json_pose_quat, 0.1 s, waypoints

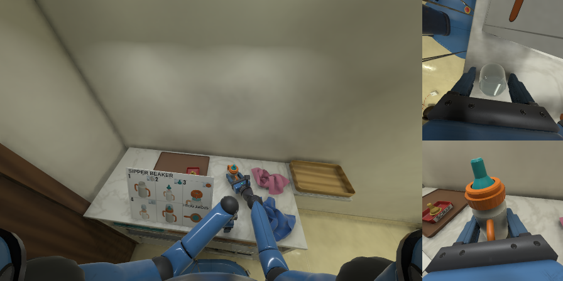R 593 -132 51, 88 38 -29, 39 -92 0, 57. L 337 -75 18, 0 0 -100, 100 2 0, 72. Base. Camera 111 0 858, 69 0 -72, 0 -100 0
{"right": {"position": [0.593, -0.132, 0.051], "rotation": [0.121, -0.786, -0.160, -0.585], "gripper": 0.057}, "left": {"position": [0.337, -0.075, 0.018], "rotation": [0.002, 0.698, 0.716, 0.000], "gripper": 0.072}, "base": [0.000, 0.000, 0.000]}

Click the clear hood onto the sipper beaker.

{"right": {"gripper": 0.047}, "left": {"rotation": [0.003, 0.698, 0.716, 0.000], "gripper": 0.032}, "base": [0.000, 0.000, -0.001]}
